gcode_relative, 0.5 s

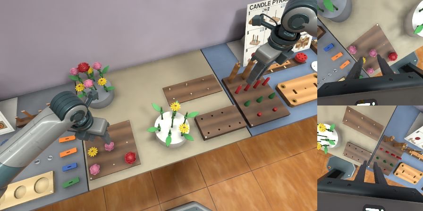R 591 -343 247, 1 0 -100, 31 -95 0, 26. L 588 252 113, 0 -1 -100, -46 -89 1, 55. Base. Camera 298 90 793, 47 -12 -88, -29 -96 -2

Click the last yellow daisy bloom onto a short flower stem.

T1 G91 G1 X0.0 Y0.4 Z0.1
T2 G91 G1 X-3.0 Y32.2 Z-37.0
